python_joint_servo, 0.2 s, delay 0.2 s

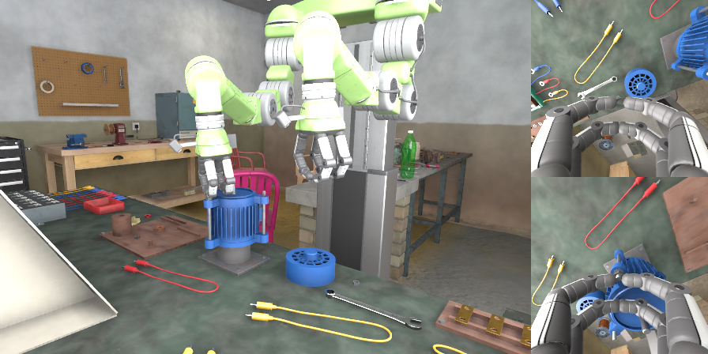R joints -21 30 33 44 127 144 -98, 580 8 173, -8 4 -100, -46 -89 0, 6, tips 19 -11 131, 18 11 131, -18 5 128, -18 -5 129. L joints 4 -3 89 24 61 -152 123, 522 238 231, -8 3 -100, -42 -91 0, 8, tips 19 12 131, 18 -11 131, -18 -6 130, -18 6 130. Torso joints 810. Base. Camera 1076 572 356, -75 -64 -18, -65 76 1
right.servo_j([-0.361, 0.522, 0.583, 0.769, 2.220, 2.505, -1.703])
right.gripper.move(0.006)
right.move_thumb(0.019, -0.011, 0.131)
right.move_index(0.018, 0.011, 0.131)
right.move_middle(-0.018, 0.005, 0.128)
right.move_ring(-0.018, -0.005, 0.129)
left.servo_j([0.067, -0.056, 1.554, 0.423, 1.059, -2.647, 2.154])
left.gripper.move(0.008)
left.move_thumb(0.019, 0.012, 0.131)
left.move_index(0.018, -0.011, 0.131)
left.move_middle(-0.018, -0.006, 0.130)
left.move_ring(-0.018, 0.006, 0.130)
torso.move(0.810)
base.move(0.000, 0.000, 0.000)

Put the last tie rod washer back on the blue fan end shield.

right.servo_j([-0.355, 0.549, 0.472, 0.902, 2.283, 2.453, -0.730])
right.gripper.move(0.000)
right.move_thumb(0.019, 0.001, 0.122)
right.move_index(0.018, -0.009, 0.118)
right.move_middle(-0.018, -0.009, 0.119)
right.move_ring(-0.018, 0.009, 0.119)
left.servo_j([0.065, -0.055, 1.568, 0.411, 1.066, -2.656, 2.163])
left.gripper.move(0.000)
left.move_thumb(0.019, 0.008, 0.128)
left.move_index(0.018, -0.006, 0.128)
left.move_middle(-0.018, -0.003, 0.128)
left.move_ring(-0.018, 0.003, 0.128)
torso.move(0.807)
